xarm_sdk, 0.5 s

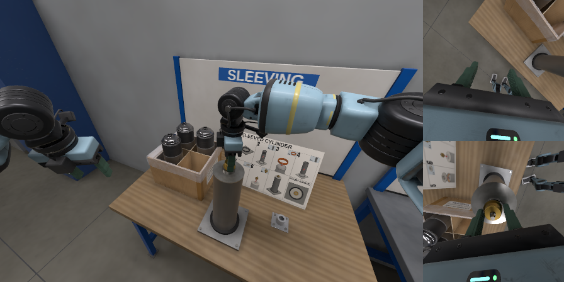R 508 -61 1092, 0 -1 -100, -100 1 -1, 42. L 420 323 1135, 26 3 -97, 11 -99 0, 66. Base. Camera 124 0 1444, 82 0 -57, 0 -100 0
right.set_servo_cartesian([507.9, -61.4, 1091.5, -179.7, -0.4, -90.5])
right.set_gripper_position(327)
left.set_servo_cartesian([419.6, 322.9, 1134.7, 180.0, -15.0, 6.2])
left.set_gripper_position(508)
base.move(0.0, 0.0, 0.0)

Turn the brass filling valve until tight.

right.set_servo_cartesian([508.0, -61.3, 1091.7, -180.1, -0.2, -27.4])
left.set_servo_cartesian([419.6, 322.9, 1135.3, 180.0, -15.1, 6.2])
